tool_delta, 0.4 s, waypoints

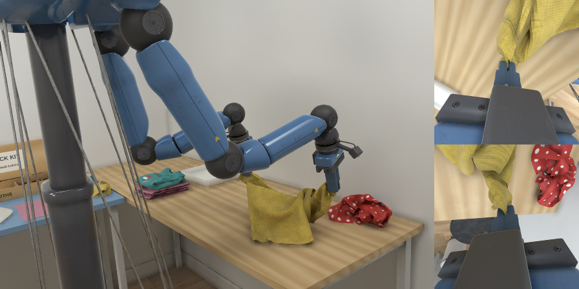R 321 391 1150, 17 96 20, 59 -26 76, 4. L 78 392 1377, 15 97 19, -54 25 -81, 3. Base. Camera 1368, -1 20 98, 100 7 0

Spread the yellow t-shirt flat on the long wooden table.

R507515467491498512497 L474459472509503517497 B500500500
